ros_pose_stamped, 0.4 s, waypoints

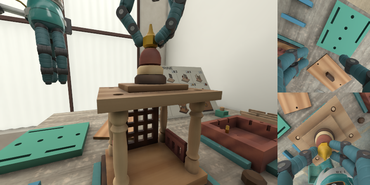R 371 -57 269, 0 0 -100, -37 -93 0, 19, tips 0 -18 146, 12 18 146, -12 18 147. L 448 148 203, 0 0 -100, 82 58 0, 55, tips 0 36 145, 12 -35 147, -12 -35 147. Base. Camera 193 -13 197, 98 -14 -14, -14 -99 0
right_pose: {position: {x: 0.3711, y: -0.0566, z: 0.2692}, orientation: {x: 0.982, y: -0.191, z: 0.000, w: 0.001}}
right_gripper: {position: 0.0191}
right_thumb: {thumb_x: 0.0000, thumb_y: -0.0182, thumb_z: 0.1457}
right_index: {index_x: 0.0115, index_y: 0.0180, index_z: 0.1464}
right_middle: {middle_x: -0.0115, middle_y: 0.0180, middle_z: 0.1471}
left_pose: {position: {x: 0.4479, y: 0.1478, z: 0.2031}, orientation: {x: 0.460, y: 0.888, z: 0.002, w: 0.001}}
left_gripper: {position: 0.0546}
left_thumb: {thumb_x: 0.0000, thumb_y: 0.0364, thumb_z: 0.1454}
left_index: {index_x: 0.0115, index_y: -0.0352, index_z: 0.1466}
left_middle: {middle_x: -0.0115, middle_y: -0.0355, middle_z: 0.1467}
base: {forward: 0.0000, left: 0.0000, turn_left: 0.000}

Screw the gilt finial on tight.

right_pose: {position: {x: 0.3712, y: -0.0564, z: 0.2674}, orientation: {x: 0.903, y: -0.430, z: 0.000, w: 0.001}}
right_gripper: {position: 0.0000}
right_thumb: {thumb_x: 0.0000, thumb_y: 0.0002, thumb_z: 0.1368}
right_index: {index_x: 0.0115, index_y: 0.0025, index_z: 0.1410}
right_middle: {middle_x: -0.0115, middle_y: 0.0009, middle_z: 0.1402}
left_gripper: {position: 0.0551}
left_thumb: {thumb_x: 0.0000, thumb_y: 0.0368, thumb_z: 0.1454}
left_index: {index_x: 0.0115, index_y: -0.0359, index_z: 0.1467}
left_middle: {middle_x: -0.0115, middle_y: -0.0358, middle_z: 0.1467}
